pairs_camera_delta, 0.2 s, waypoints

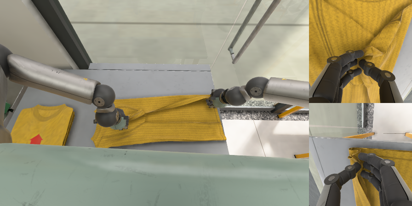R 320 -21 775, 0 2 100, 5 100 -2, 2, tips 0 -8 143, 23 5 145, 0 12 147, -23 5 145. L -164 89 709, 0 19 98, -7 -98 19, 0, tips 0 5 143, 23 -3 144, 0 -13 148, -23 -3 144. Base. Head 3 62. Camera 713, 0 -47 -88

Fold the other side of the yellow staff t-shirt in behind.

R: position x=+0 y=+3 z=+1 grip=-2 thumb thumb_x=+0 thumb_y=+8 thumb_z=-4 index index_x=+0 index_y=-1 index_z=+0 middle middle_x=+0 middle_y=-9 middle_z=-3 ring ring_x=+0 ring_y=-2 ring_z=-1 | L: position x=+0 y=+3 z=+4 grip=-1 thumb thumb_x=+0 thumb_y=-8 thumb_z=-4 index index_x=+0 index_y=+0 index_z=+0 middle middle_x=+0 middle_y=+11 middle_z=-4 ring ring_x=+0 ring_y=+0 ring_z=+1 | base forward=+0 left=+0 turn_left=+0.0
